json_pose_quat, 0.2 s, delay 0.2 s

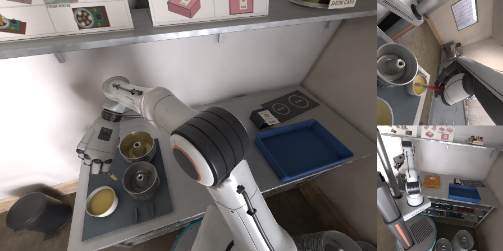R 97 603 1099, -34 37 -86, -85 -52 11, 7, tips 21 53 175, 33 82 177, 9 81 180, -14 61 79, -31 59 72. Base. Head 26 50. Camera 9 193 1645, 58 28 -77, 44 -90 0
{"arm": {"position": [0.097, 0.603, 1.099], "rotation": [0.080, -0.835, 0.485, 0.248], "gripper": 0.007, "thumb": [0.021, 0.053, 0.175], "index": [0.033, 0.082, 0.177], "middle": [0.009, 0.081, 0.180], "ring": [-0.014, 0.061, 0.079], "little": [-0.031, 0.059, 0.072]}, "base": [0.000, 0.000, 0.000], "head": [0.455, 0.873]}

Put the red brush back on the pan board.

{"arm": {"position": [0.023, 0.541, 1.027], "rotation": [-0.068, -0.893, 0.428, 0.120], "gripper": 0.001, "thumb": [0.022, 0.076, 0.166], "index": [0.031, 0.072, 0.173], "middle": [0.008, 0.067, 0.173], "ring": [-0.015, 0.061, 0.080], "little": [-0.030, 0.059, 0.073]}}
